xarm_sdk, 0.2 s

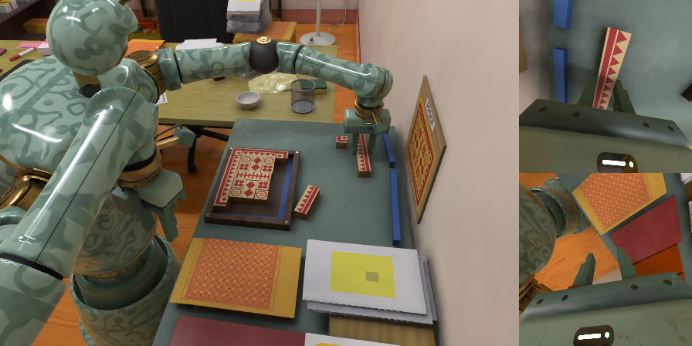R 337 -221 1041, 0 -1 -100, 94 -33 0, 39. L 688 271 830, 1 -1 -100, -100 -8 0, 30. Base. Camera 593 -574 1511, -17 72 -68, 98 17 -6
right.set_servo_cartesian([337.4, -220.7, 1040.9, 179.8, 0.4, 70.6])
right.set_gripper_position(302)
left.set_servo_cartesian([687.6, 270.9, 830.2, -179.7, -0.3, -85.3])
left.set_gripper_position(232)
base.move(0.0, 0.0, 0.0)

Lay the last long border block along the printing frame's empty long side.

right.set_servo_cartesian([337.4, -220.6, 1041.0, 179.8, 0.4, 70.6])
left.set_servo_cartesian([685.4, 270.1, 847.5, -179.6, -0.3, -85.3])
left.set_gripper_position(155)
